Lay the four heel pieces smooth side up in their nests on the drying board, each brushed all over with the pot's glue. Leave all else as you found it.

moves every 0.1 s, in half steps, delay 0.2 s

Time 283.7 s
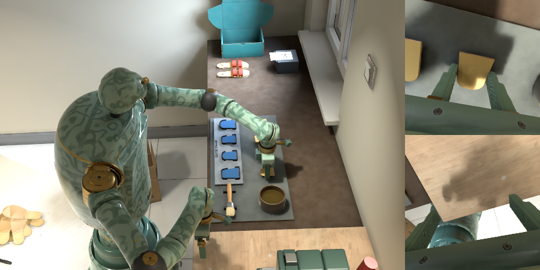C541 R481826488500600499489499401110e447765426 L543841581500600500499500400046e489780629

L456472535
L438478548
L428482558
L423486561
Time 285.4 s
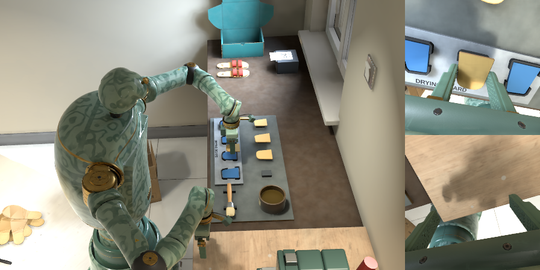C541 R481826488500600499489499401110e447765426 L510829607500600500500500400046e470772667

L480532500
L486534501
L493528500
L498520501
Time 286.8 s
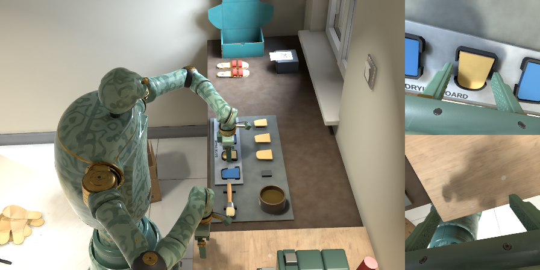C541 R481826488500600499489499401110e447765426 L506839607500600500499500400061e467776668

L544470500
L569482499
L589492499500498500500
L597496500
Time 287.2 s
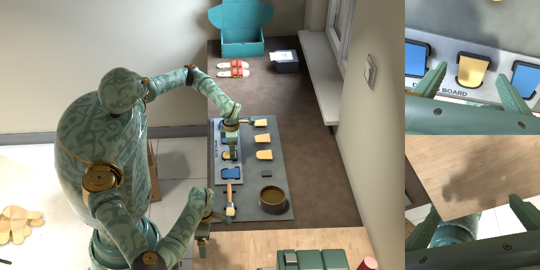C541 R481826488500600499489499401110e447765426 L513832607500600500499500400078e472773664

L597496500
L594496500
L589496499
L566498499
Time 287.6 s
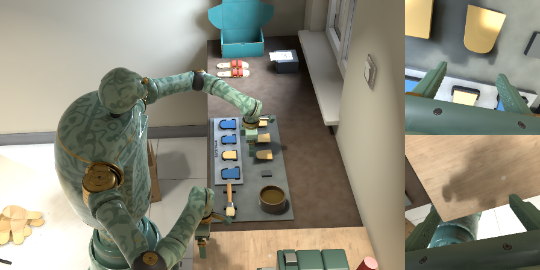C541 R481826488500600499489499401110e447765426 L532831607499600500500500400078e479774656

L542498499
L518498501
L506498501
hold
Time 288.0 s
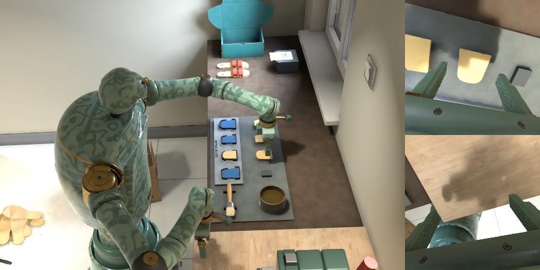C541 R481826488500600499489499401110e447765426 L547831607499600500500500400078e485774645

hold
L493512500
L486526498
L486532498
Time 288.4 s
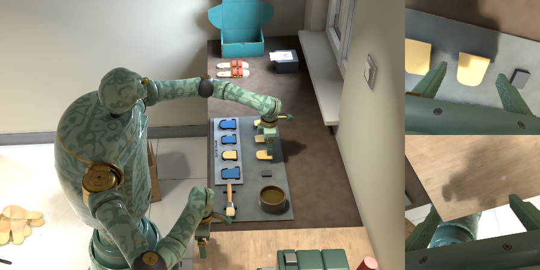C541 R481826488500600499489499401110e447765426 L547832607500600500500500400078e485774644

L490532500
L494528499
L497524500
L499514498
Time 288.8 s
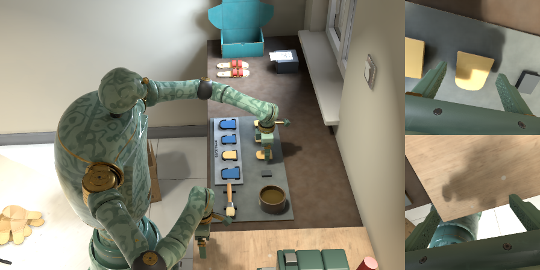C541 R481826488500600499489499401110e447765426 L545838607500600500500500400078e484777645

hold
hold
L498498501500500500472
hold
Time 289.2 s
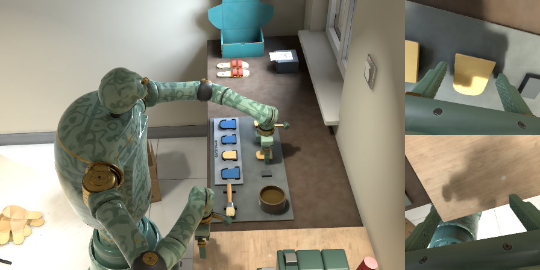C541 R481826488500600499489499401110e447765426 L545841607500600500500500400078e484779645

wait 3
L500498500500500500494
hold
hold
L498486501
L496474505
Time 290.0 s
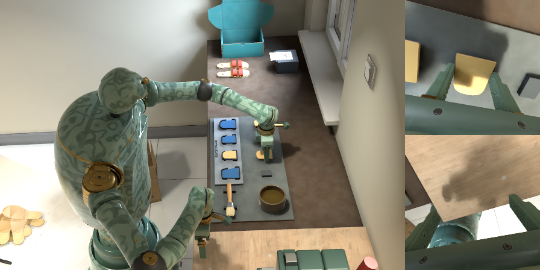C541 R481826488500600499489499401110e447765426 L545841607500600500500500400055e484779645

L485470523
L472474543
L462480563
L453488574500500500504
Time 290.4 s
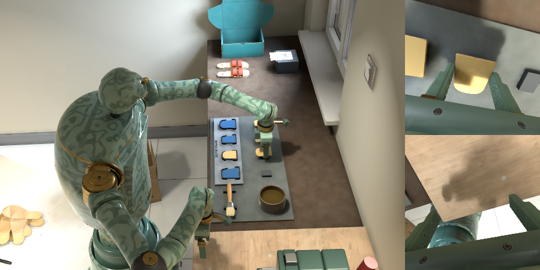C541 R481826488500600499489499401110e447765426 L544836609500600500500500400056e483776648

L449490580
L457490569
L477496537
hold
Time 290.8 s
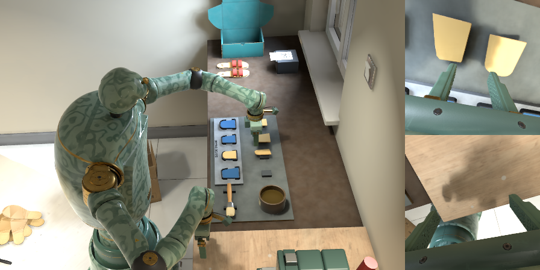C541 R481826488500600499489499401110e447765426 L534833625501600500500500400050e473774663

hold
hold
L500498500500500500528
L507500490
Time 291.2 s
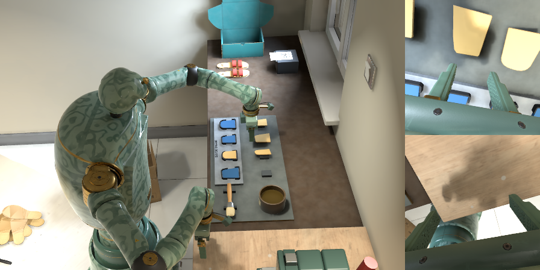C541 R481826488500600499489499401110e447765426 L532833629500600500500500400050e470773666

L518500477
L536500458
L549500442
L553502434
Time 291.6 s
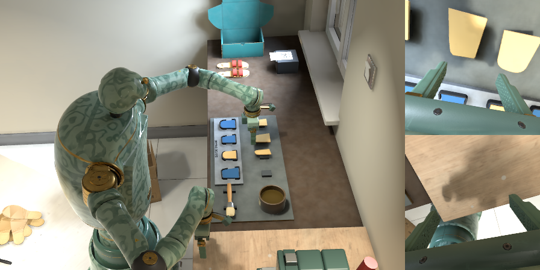C541 R481826488500600499489499401110e447765426 L534833627500600500500500400078e472774664

L553502436
L540500453
L525498469
L511500484
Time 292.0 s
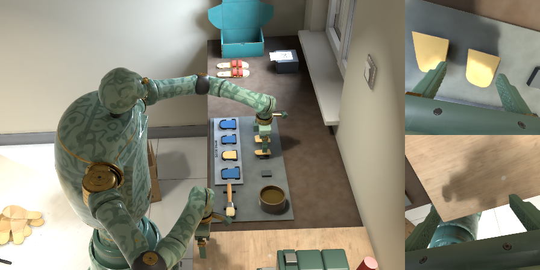C541 R481826488500600499489499401110e447765426 L546833612500600500500500400078e484775646

L502500496
hold
hold
L497498500500518500510
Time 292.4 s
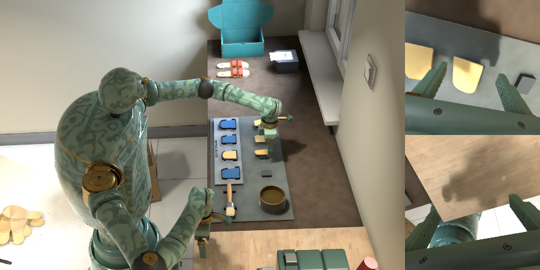C541 R481826488500600499489499401110e447765426 L549833609500600500500500400078e485775644

L494496499500540500500
L490496500500558500500
L488494501500570500500
L487494499500576500500
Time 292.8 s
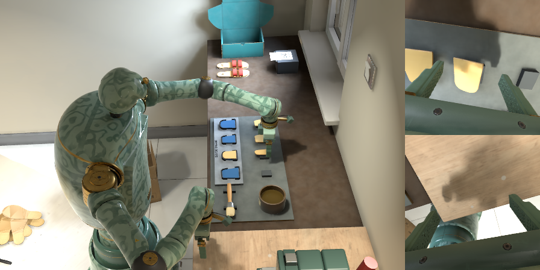C541 R481826488500600499489499401110e447765426 L548833609500600500485500401088e485775644

L487494499500576500500
L487496499501578502500
L489494498501576502500
L489494498500576500500
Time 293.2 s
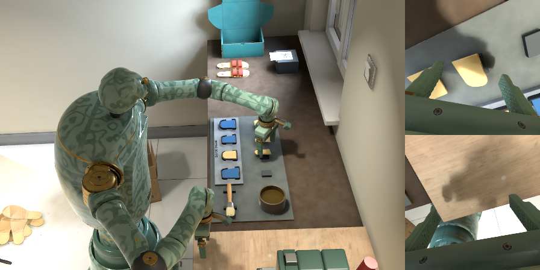C541 R481826488500600499489499401110e447765426 L546832609500600500435500424088e483777647

L488494501500574500500
L490496500500562500500
L492496499500546500500
L496498501500526500500
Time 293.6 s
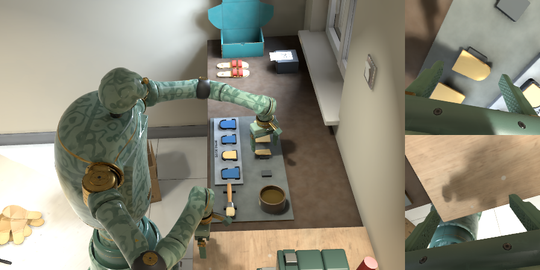C541 R481826488500600499489499401110e447765426 L543831609500600500404500473088e482778648

hold
hold
hold
L498502504491500502500
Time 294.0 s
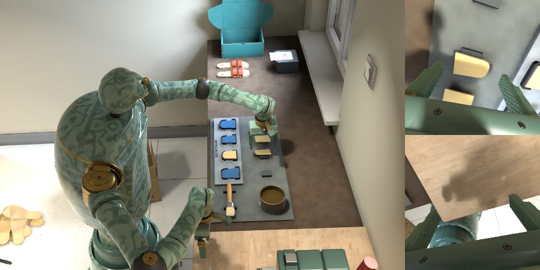C541 R481826488500600499489499401110e447765426 L542831609500600500400500495088e482779649

L499508508477500502500
L499516516461500504500
L499522518452500506500
L499524513462498503500
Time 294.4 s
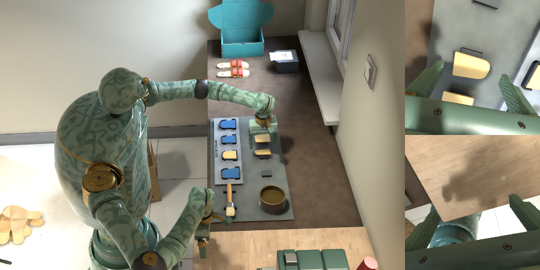C541 R481826488500600499489499401110e447765426 L542832610499599487400498496088e480780650

L498526501478498501500
L498524494
L497520492498500501472
L499510496
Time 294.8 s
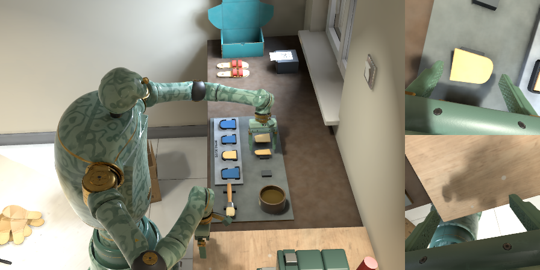C541 R481826488500600499489499401110e447765426 L542839612497593464400495496088e475786654

hold
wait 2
L497500500500500500494
hold
hold
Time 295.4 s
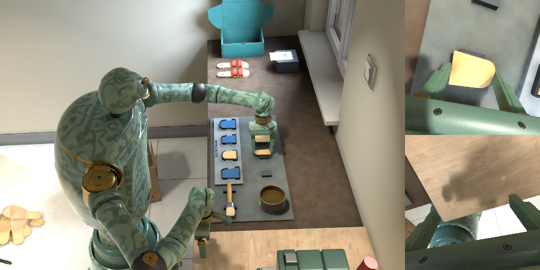C541 R481826488500600499489499401110e447765426 L542840611496593464400494496066e475787653

L500500500
hold
hold
L498484501
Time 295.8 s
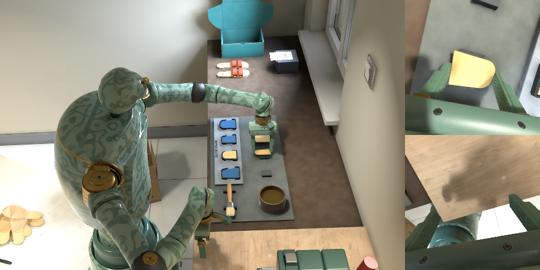C541 R481826488500600499489499401110e447765426 L542840611496593464400494496066e475787653

L495472506502500499500
L479470525506502498500
L462474546512502499500
L447480564514502499500
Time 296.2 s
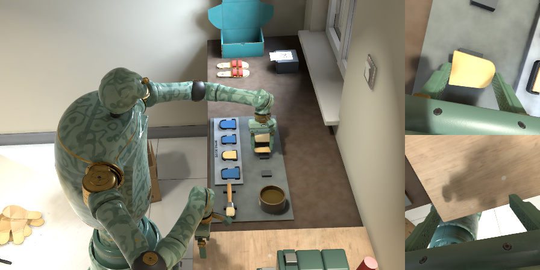C541 R481826488500600499489499401110e447765426 L541836612497594465400495496066e475785654

L439486575516502498500
L435490580519502499500
L433490581519504499500
L433488581520504500500
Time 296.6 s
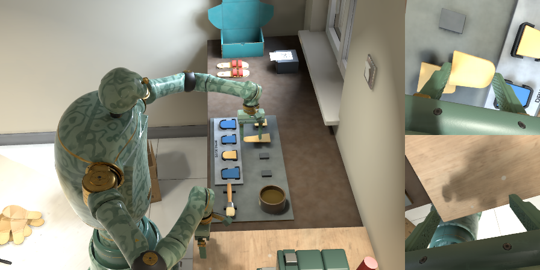C541 R481826488500600499489499401110e447765426 L529832627499597477400498497066e466781667

L436488582520502500500
L438490578519502499500
L442490573516502498500
L456490555513502501500
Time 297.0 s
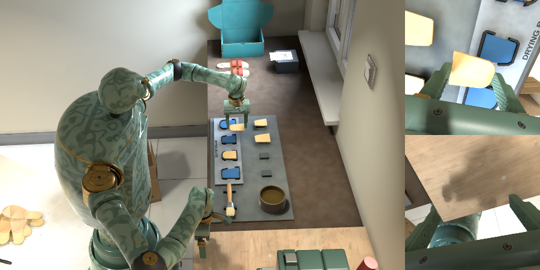C541 R481826488500600499489499401110e447765426 L515830645499600491400499498066e452774679

L472494533508502501500
L486498515
hold
hold
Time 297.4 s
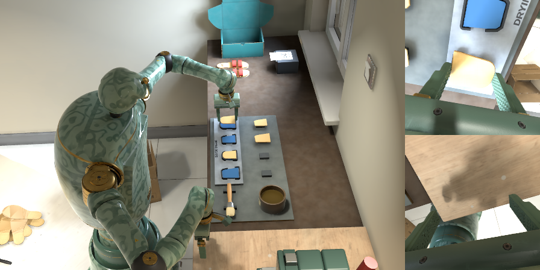C541 R481826488500600499489499401110e447765426 L507829655500600500400500500066e441766685

hold
L501510512
L502522523
L504532522
L501536514502498499500
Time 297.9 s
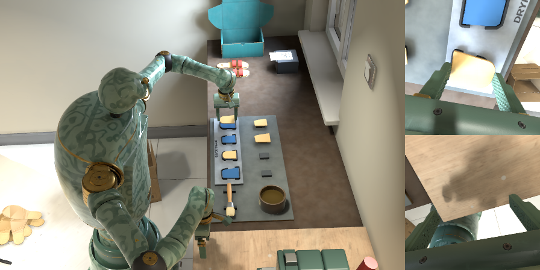C541 R481826488500600499489499401110e447765426 L507829656500600500400500500066e441766685

L500528507
L500518503
L500510500
L499502498500500500515
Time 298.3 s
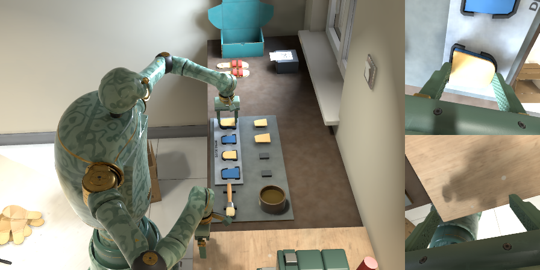C541 R481826488500600499489499401110e447765426 L507837660500600500400500499066e441768685

hold
hold
hold
hold
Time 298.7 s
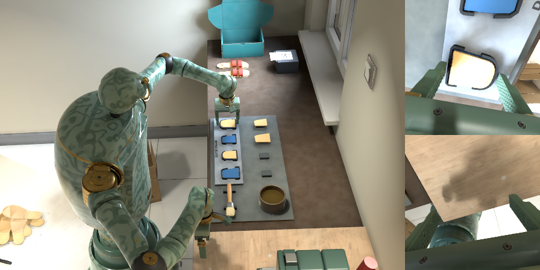C541 R481826488500600499489499401110e447765426 L507838660500600500400500499081e441769685

hold
L500482500
L506466501499494498488
L524466502499474498500
L544474502500452500500
L560484500500436500500
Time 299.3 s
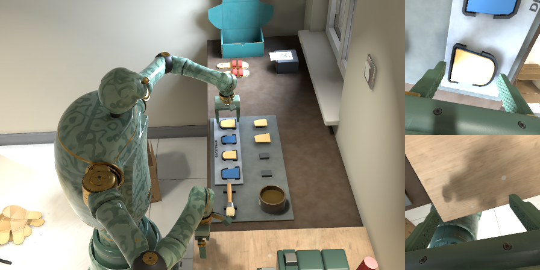C541 R481826488500600499489499401110e447765426 L508834660500600500400500497077e441767685

L567494500500428500500
L570498503500424500500
L570498503502424499500
L568498502502424499500
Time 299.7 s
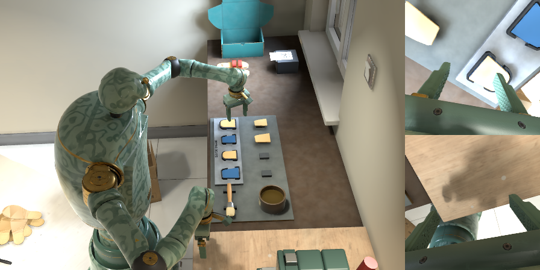C541 R481826488500600499489499401110e447765426 L520831660500600500411500454069e451772680

L570498501502424499500
L570498503502426499500
L567498503502430499500
L551498502500444497500
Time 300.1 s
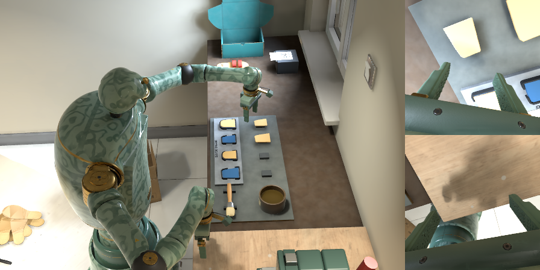C541 R481826488500600499489499401110e447765426 L538830661499600500458500409069e468775667

L533500501500462497500
L516500501502482499500
hold
hold
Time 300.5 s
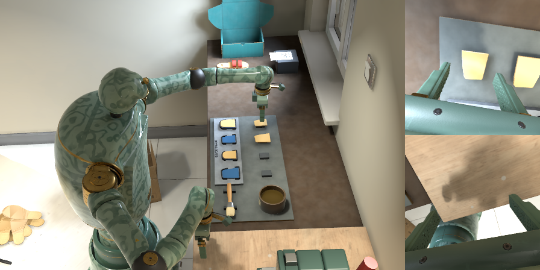C541 R481826488500600499489499401110e447765426 L548830661500600500495500400069e476774660

hold
L493512500
L487524499
L488532497
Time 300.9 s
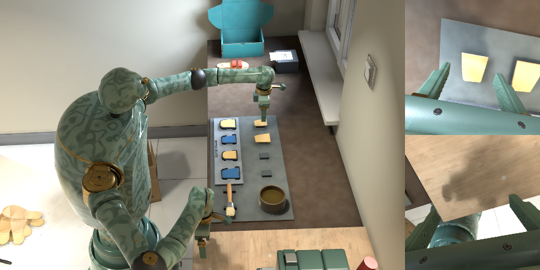C541 R481826488500600499489499401110e447765426 L548831661500600500495500400069e475775660

L490532497
L494530499
L498524501
L500514500
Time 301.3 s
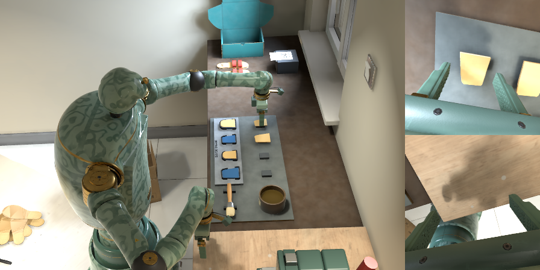C541 R481826488500600499489499401110e447765426 L545837661500600500495500400069e473777661

hold
L499498498
L497498500500500500472
hold
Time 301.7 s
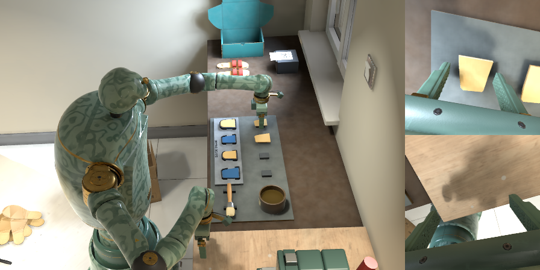C541 R481826488500600499489499401110e447765426 L545841661500600500495500400069e473779660

L500500500
hold
hold
L500500500500500500494
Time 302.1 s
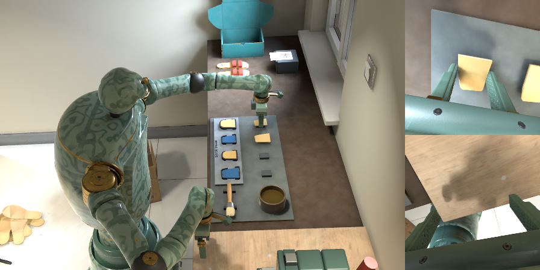C541 R481826488500600499489499401110e447765426 L545840661500600500495500400046e473779660

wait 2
L499486498
L494472495
L477468482e478482531
L456472468e464486542
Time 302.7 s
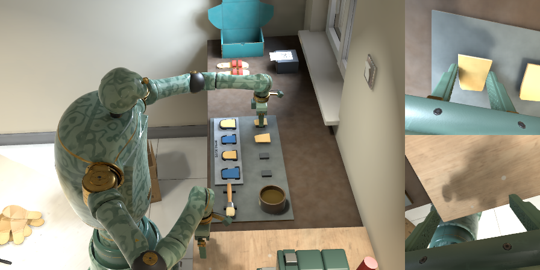C541 R481826488500600499489499401110e447765426 L545839660500600500495500400046e473779661

L437478452e456488545
L427482442
L424486437498500501500
L424488437
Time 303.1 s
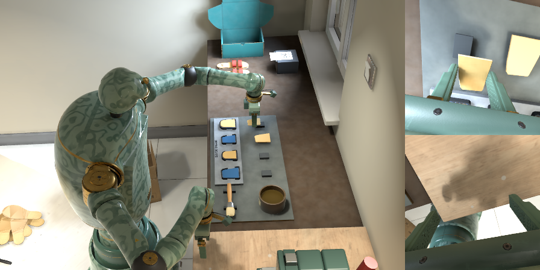C541 R481826488500600499489499401110e447765426 L535833652501600501495501400046e466775669

L425486439
L430486445
L446490458
L465494473498500501500
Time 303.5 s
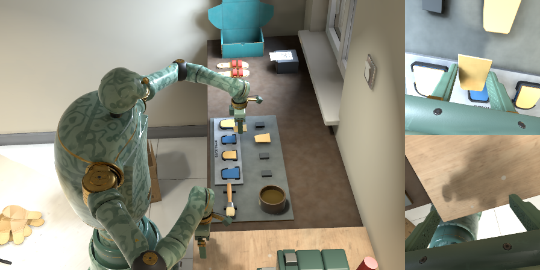C541 R481826488500600499489499401110e447765426 L519830638501600501495501400046e458773676

L483498487
hold
hold
hold
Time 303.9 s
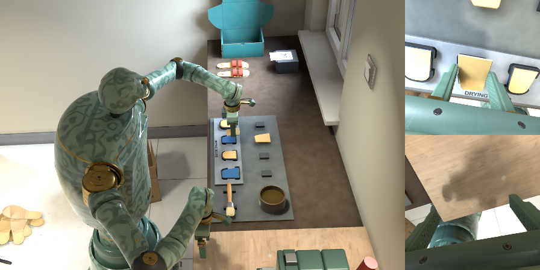C541 R481826488500600499489499401110e447765426 L513829633500600500495500400046e455771678

L493506500
L484514499
L478522501
L477528502
L483530500
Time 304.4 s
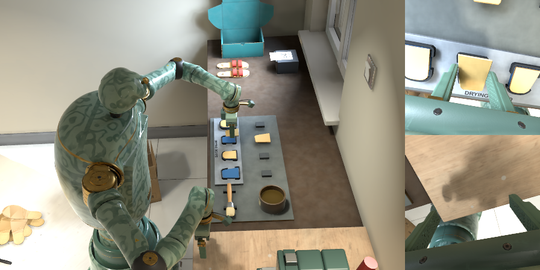C541 R481826488500600499489499401110e447765426 L510831633500600500495500400046e454772679

L493526500
L499518498
L500512500
L498506501
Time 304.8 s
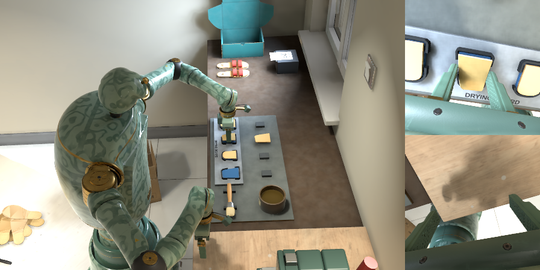C541 R481826488500600499489499401110e447765426 L508837633500600500495500400046e452773679

L498502501500500500515
hold
hold
hold
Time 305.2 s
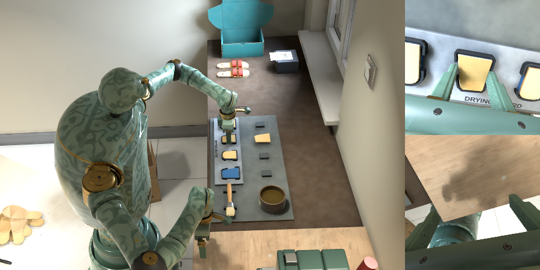C541 R481826488500600499489499401110e447765426 L508839633500600500495500400059e452774679

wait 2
L500484500
L504470499500500500515
L520466500
L540470500
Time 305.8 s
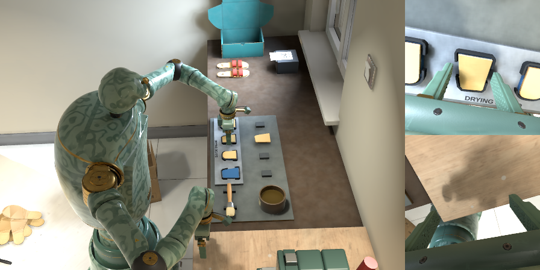C541 R481826488500600499489499401110e447765426 L508837633500600500495500400061e452773679

L567480500
L587492500
L594496500
L594496500
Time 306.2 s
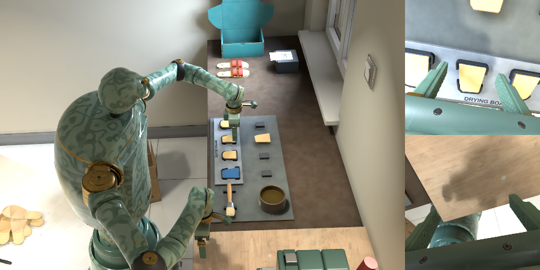C541 R481826488500600499489499401110e447765426 L517831634500600500495500400076e458773676

L593496501
L586496501
L564496500
L540498500
